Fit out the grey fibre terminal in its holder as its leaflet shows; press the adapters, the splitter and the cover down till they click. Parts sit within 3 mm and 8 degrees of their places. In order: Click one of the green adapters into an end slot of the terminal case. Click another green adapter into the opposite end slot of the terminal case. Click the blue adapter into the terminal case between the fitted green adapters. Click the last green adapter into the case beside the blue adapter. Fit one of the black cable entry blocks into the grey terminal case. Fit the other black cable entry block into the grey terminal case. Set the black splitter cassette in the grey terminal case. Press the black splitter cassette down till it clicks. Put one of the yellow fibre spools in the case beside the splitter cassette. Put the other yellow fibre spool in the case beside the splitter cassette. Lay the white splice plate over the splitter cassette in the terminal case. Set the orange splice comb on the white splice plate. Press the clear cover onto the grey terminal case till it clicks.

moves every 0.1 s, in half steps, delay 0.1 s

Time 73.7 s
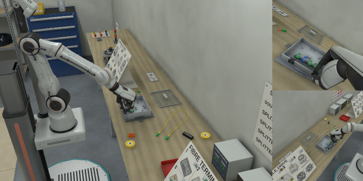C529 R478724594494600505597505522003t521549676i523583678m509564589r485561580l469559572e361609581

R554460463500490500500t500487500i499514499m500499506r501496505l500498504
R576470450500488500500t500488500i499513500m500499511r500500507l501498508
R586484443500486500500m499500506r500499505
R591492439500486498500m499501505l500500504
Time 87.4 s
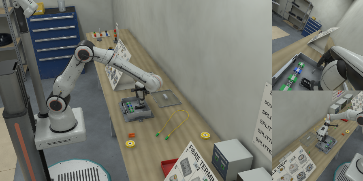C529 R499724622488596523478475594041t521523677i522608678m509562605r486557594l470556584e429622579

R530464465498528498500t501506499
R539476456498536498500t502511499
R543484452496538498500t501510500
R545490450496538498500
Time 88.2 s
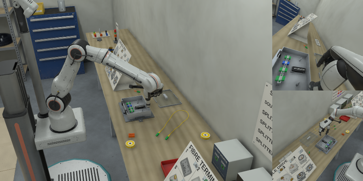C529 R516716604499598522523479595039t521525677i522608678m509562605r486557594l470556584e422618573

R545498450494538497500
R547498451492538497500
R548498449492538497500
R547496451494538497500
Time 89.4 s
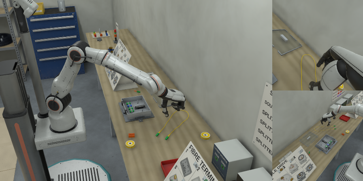C529 R549716570508599509588489546039t521525677i522608678m509562605r486557594l470556584e424619569

R551498453496538502500
R549498453494538499500
R549498451494538501500
R549498451496538502500
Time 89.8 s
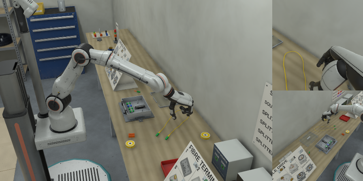C529 R560716559506600504598493519039t521525677i522608678m509562605r486557594l470556584e429623569

R551502451496538502500
R551504451494538501500
R549506453494538501500
R549510455496538502500
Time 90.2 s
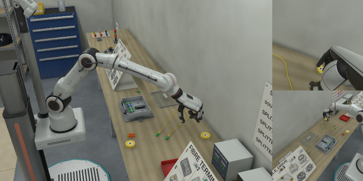C529 R571717548504600502599497490039t521525677i522608678m509562605r486557594l470556584e437629567

R549516455496538502500
R545522456496536504500
R538524462496532502500
R527520475496524500500
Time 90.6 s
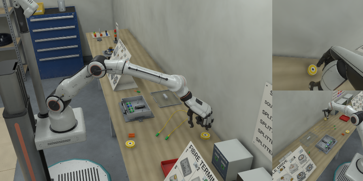C529 R581721538500600501593500463039t521525677i522608678m509562605r486557594l470556584e448640566

R515512488498514500500
R506504497498506500500
hold
hold
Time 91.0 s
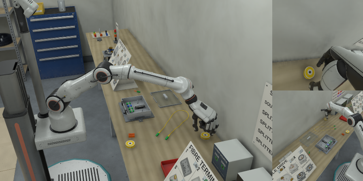C529 R585724534499600501587501451039t521525677i522608678m509562605r486557594l470556584e453648566

hold
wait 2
R498496502
hold
hold
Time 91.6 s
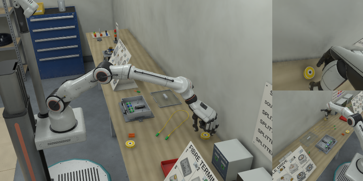C529 R585724534500600500587500452039t521525677i522608678m509562605r486557594l470556584e453647566

hold
R506508505
R512520505
R508530505
R502530502
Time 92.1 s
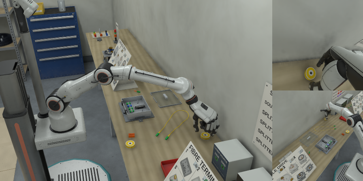C529 R587726535499600500587501452039t521525677i522608678m509562605r486557594l470556584e455650566

R498522502
R498514500
R498504500
R498500500
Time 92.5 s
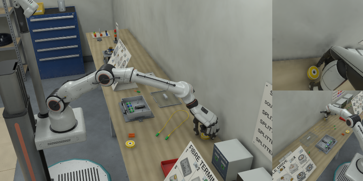C529 R587732535499600500587500452039t521525677i522608678m509562605r486557594l470556584e456651566

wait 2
Rt500504500i500496500
hold
Rt500505499i500496500
Rt500505500i500496501
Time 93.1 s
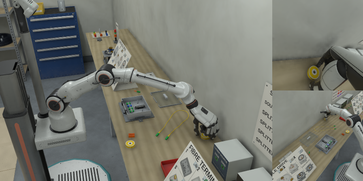C529 R587732535500600500587500452034t521528677i522605678m509562605r486557594l470556584e456651566

Rt500504500i500496500
Rt500504500i500495500
Rt500504500i499494500
Rt500504500
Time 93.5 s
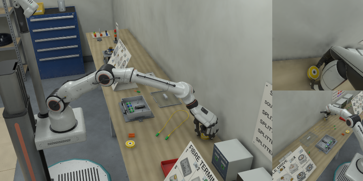C529 R587732535500600500587500452027t521533677i522601678m509562605r486557594l470556584e456651566

Rt500501499i500498499
Rt501505499i501495498m500500498r500500497l500500498
Rt501509498i502491498m500499495r500500496l500500496
Rr500500496l501501496
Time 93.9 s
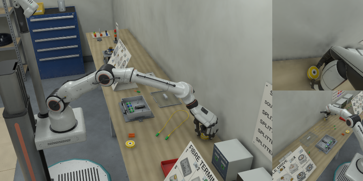C529 R587732535500600500587500452025t521534676i522598678m509562605r486557593l470556584e456651566

Rt501510498i501491498m500500495r500500496l501501496
Rm500500495r500500496l501501497
Rm500500496r499500496l500501497
Rm500500496r499501496l500501497
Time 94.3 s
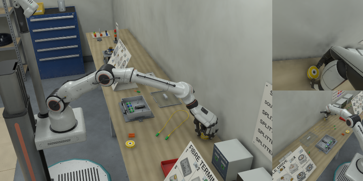C529 R587732535500600500587500452023t521535676i522598678m509561599r486557588l470557579e456651566

Rm500500496r500501496l500501497
R498492502m500500496r500501496l500501497
R498482502m500501497r500501497l500501497
R496466504
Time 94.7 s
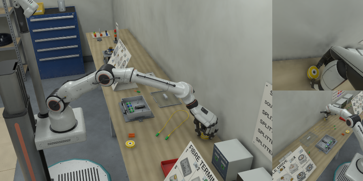C529 R587732535500600500587500451023t521535676i522598678m509561593r486558582l469558574e456651566

R491450505m500502498r499502498
R476442522
R453444545
R435456566m500501499r500502499
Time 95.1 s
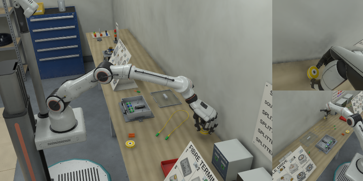C529 R586724536500600500587500451024t521535676i522598678m509563590r486559580l469559572e452646567

R424472574
R422484576
R422490576
R419494578
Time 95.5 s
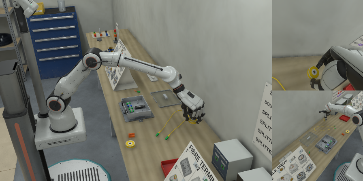C529 R572716550501600500587499451025t521535676i522598678m509564589r486561579l469559572e438629574

R419498578500498504500
R422500576
R422500576
R422500576
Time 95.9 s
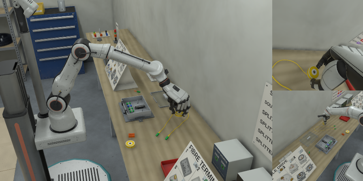C529 R553715569501600499588499452025t521535676i522598678m509564589r486561579l469559572e423618580

R421500578
R424500576
R422500576
R420498576
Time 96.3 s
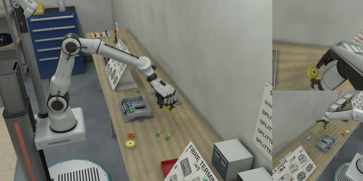C529 R538715584501600499588499452025t521535676i522598678m509564589r486561579l469559572e410612584

R422498574
R422500576
R421502578
R422502576
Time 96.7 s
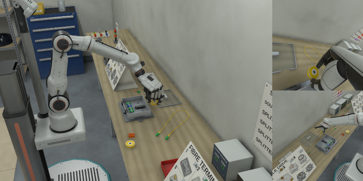C529 R521715600501600499588499452025t521535676i522598678m509564589r486561579l469559572e398609586

R422502576
R424504574502498504500
R431508567
R446516553
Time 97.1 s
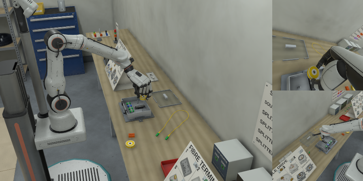C529 R503716619501600499588499452025t521535676i522598678m509564589r486561579l469559572e389608585

R471524527
R489522511
hold
hold
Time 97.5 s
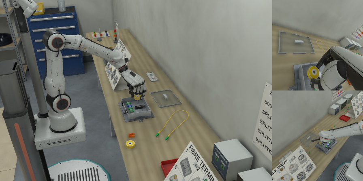C529 R495720627500600499588500453025t521535676i522598678m509564589r486561579l469559572e389608586

R500500498500500500500
hold
hold
R496510498502500500500
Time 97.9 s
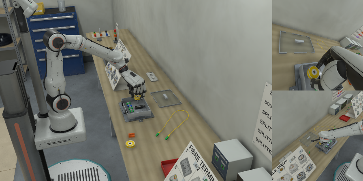C529 R495720627499600499588500453025t521535676i522598678m509564589r486561579l469559572e389608586

R496520496504500500500
R496524496504500500500
R498520496504500500500
R498514496
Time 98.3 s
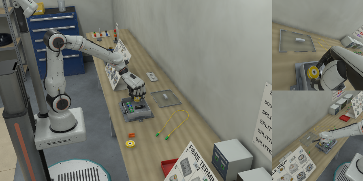C529 R495724626499600501588501453025t521535676i522598678m509564589r486561579l469559572e390608587

R500510496
R500508498
R500512498
R498516500
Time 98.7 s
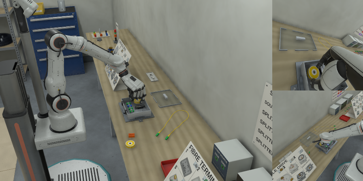C529 R495727626499600502588502453025t521535676i522598678m509564589r486561579l469559572e391608587

R498516500
R498510498
hold
hold
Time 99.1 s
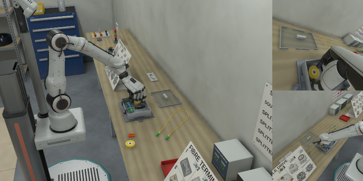C529 R495730626499600502588502453025t521535676i522598678m509564589r486561579l469559572e392608588

hold
Rt500505499i500496499
R500496498t499500500i500500501
R500488498t500499500i500501500
R498476498t500498500i500501500
R498454496500498500500t500498500i500502499
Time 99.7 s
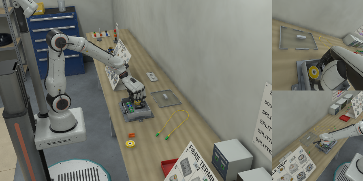C529 R495729626499600502588502453026t521534676i522599678m509564589r486561579l469559572e392608588

R499432494502494502500t500496500i500504500m500499503r500499502l500499502
R496414477504482504500t500493500i500507500m500499508
R492410461503472508500i500506500m500499508r500497508l501497507
R484418444503470510500t500496500m500500509r500498505l501499504
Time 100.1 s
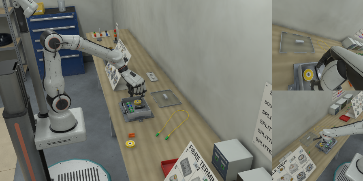C529 R494718625498600503590503456031t521531676i522602678m509563591r486560581l469559573e383607582

R477430435503470512500i499502500m500499507r500499503l502497505
R468446424503468512500m500499506r500498505l501498504
R462464420501468510500
R459478415501470510500t500499500m499500502r500499504l500500502
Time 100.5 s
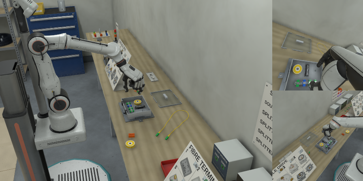C529 R488700610489599504598512482038t521526676i521608678m509562603r486557588l470555581e368608576

R457488415499470512500r500500503l500501502
R457496409499468512500m500500501r500501502
R462500405499468512500r500501502l500501502
R468500400497468512500
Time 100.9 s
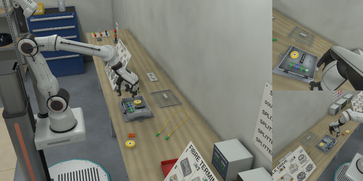C529 R479697591481598501598519505039t521525676i521608678m509562605r486556593l470555584e357610579

R479500395497466508500
R489502392498466502500l501500500
R501502392500466496500
R511502391501466492500
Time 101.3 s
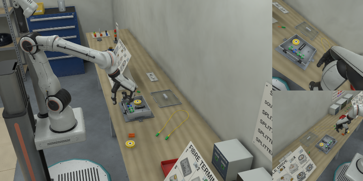C529 R474697569479598495593521529039t521525676i521608678m509562605r486557594l470556585e361609586

R521506392503466492500
R525516394503466492500
R525534398505466490500
R520552408505464490500
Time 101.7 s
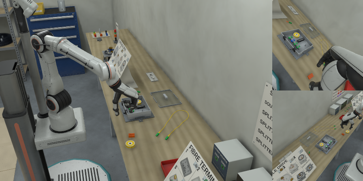C529 R478698548487599494585514550039t521525676i521608678m509562605r486557594l470556585e377607582

R515572419507464493500
R509580437507468493500
R503580452505472494500
R499566470503478494500
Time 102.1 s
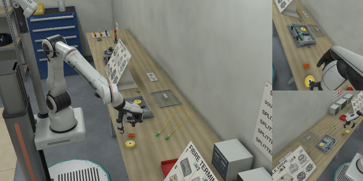C529 R482710529496600497569505572039t521525676i521608678m509562605r486557594l470556585e396610566

R498546484502486496500
R497524492500492498500
R498510498
hold
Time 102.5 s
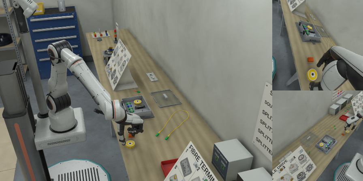C529 R483723523500600500558500582039t521525676i521608678m509562605r486557594l470556585e403613558

R498498502500500500500
hold
hold
R497510510
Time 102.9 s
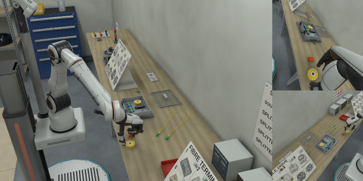C529 R482724523500600500557500582039t521525676i521608678m509562605r486557594l470556585e403613557

R496524518
R496532516
R497534510
R498526504
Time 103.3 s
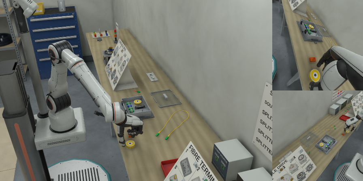C529 R482728525500600500557500582039t521525676i521608678m509562605r486557594l470556585e404613557

R498518502
hold
hold
hold
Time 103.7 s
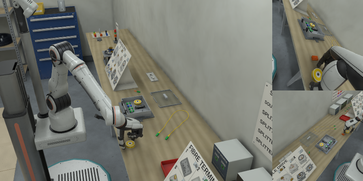C529 R482733526500600500557500582039t521525676i521608678m509562605r486557594l470556585e405614556

Rt500505500i500496500
hold
Rt500505500i500496500
Rt500504500i500496500
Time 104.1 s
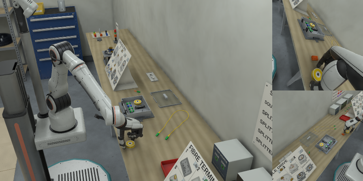C529 R482732526500600500557500582032t521529676i521604678m509562605r486557594l470556585e405614556

Rt500504500i500496500
Rt500503500i500496500
Rt500503500i500496500
Rt500503500i500496500
Rt500503500i500496500
Rt500501500i500499500
Rt501504499i501495499m500500498r500500498l500500498
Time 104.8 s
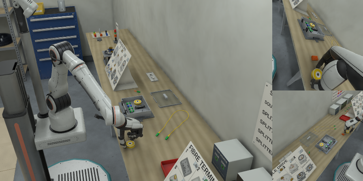C529 R482732526500600500557500582025t521534677i521599678m509562605r486557594l470556585e405614556

Rt501508498i501492498m500499495r500500496l500500496
Rt501508498i501491498r500500496l501500496
Rt500509499m500500495r500500496l501501496
Rm500500495r500500496l501501496
